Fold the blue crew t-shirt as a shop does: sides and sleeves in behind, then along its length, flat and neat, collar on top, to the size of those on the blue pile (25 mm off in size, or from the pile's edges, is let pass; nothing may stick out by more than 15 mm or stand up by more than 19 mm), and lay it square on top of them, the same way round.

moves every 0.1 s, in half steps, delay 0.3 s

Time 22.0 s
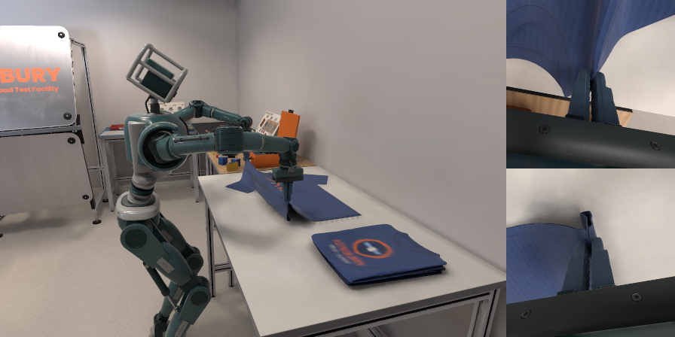C516 R531618542500600500404500472005e480548489 L488618691500600500404500473005e417547712

R499500498
hold
hold
hold
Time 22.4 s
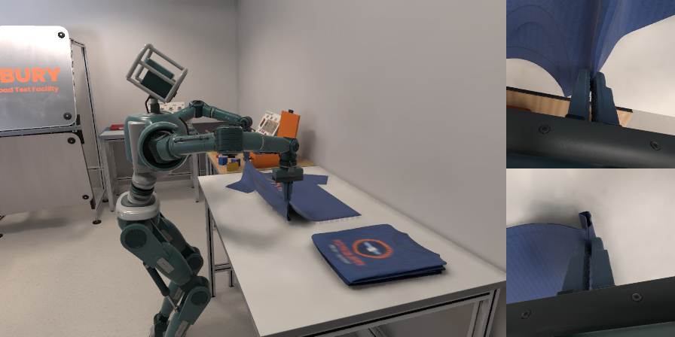C516 R531618542500600500404500472005e480548489 L488618691500600500404500473005e417547712

hold
hold
hold
hold
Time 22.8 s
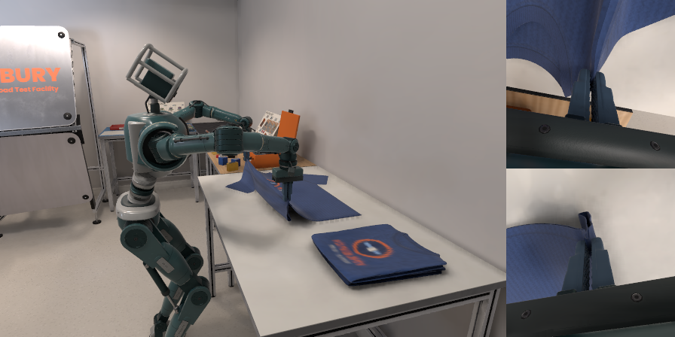C516 R531618542500600500404500472005e480548489 L488618691500600500404500473005e417547712

hold
R504492502 L504490502
R508482502 L508482502
R513474502501500497500 L511474503
R514470504 L514470504501500497500
R516464504501500497500 L517464506
R519460505501500497500 L517462506501500497500e505480493
R519458505501500497500 L517458506501500497500
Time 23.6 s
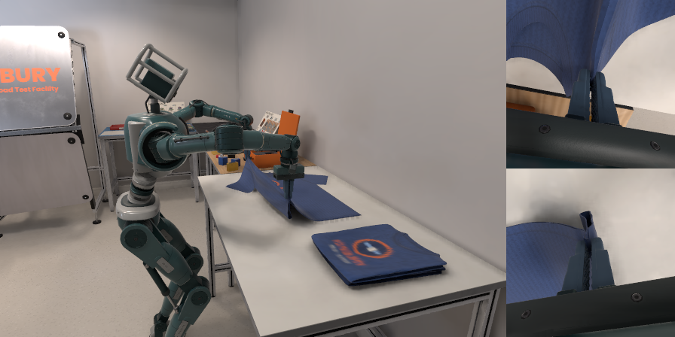C516 R533615542500600500404500473005e480547490 L489615692500600500404500473005e418546711

R519456505500500496500 L519456505502500496500
R521456504 L520454507
R522454506501500497500 L520452507501500497500
R522454506502500496500 L522452506501500497500
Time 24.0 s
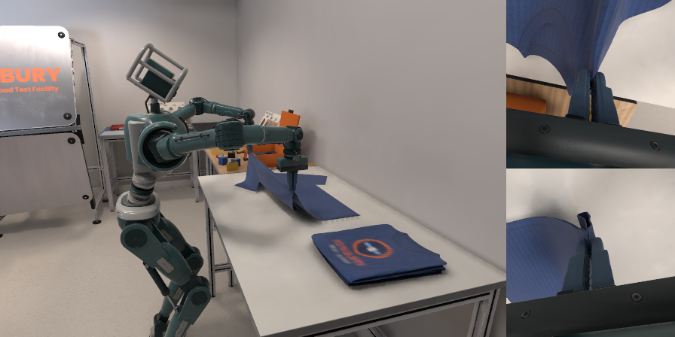C516 R537605543503600501404503473005e481543492 L494605693503600500404503473005e420542709

R521452504500500496500e503480517 L522454506502500496500
R521454504500500496500e502476520 L520454507502498496500
R522456506 L520454507501500497500
R519458505501500497500 L518456508501500497500
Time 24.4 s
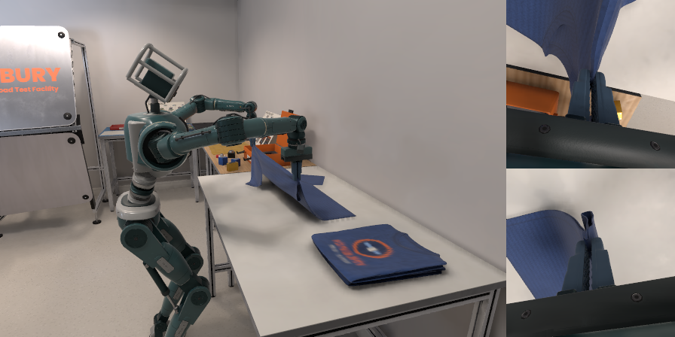C516 R542595545505600502404506473005e481540495 L498595694505600501404505473005e422538707

R519460505501500497500 L519460505502500496500
R516464504501500497500 L516464504
R515468503501500497500 L515468505501500497500
R513474502 L512474505
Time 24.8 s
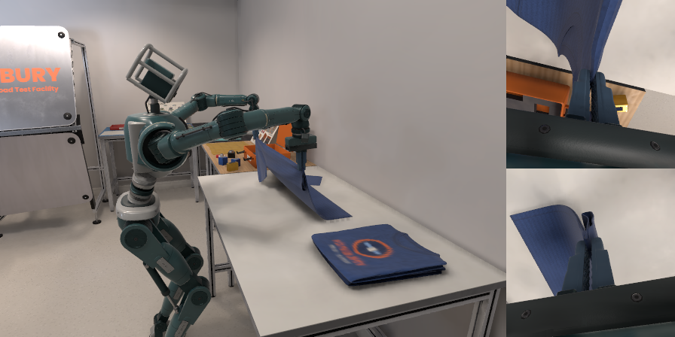C516 R545587546507600502404507473005e482537498 L502586695507600502404508473005e424536705

R510478501501500497500 L509478504
R505488501 L505488501502500499500
hold
hold
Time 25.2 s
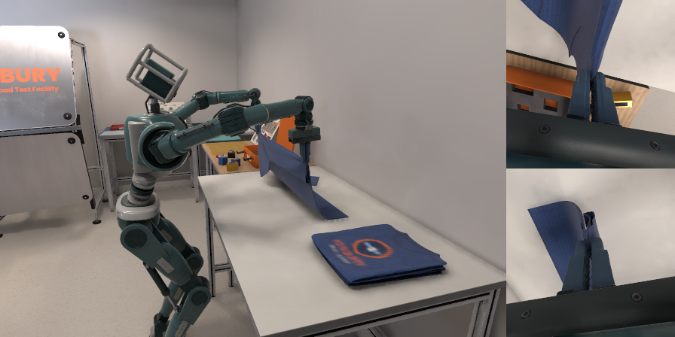C516 R549580546509600503404509473005e483535502 L505579696509600502404509473005e426534702

hold
hold
hold
hold
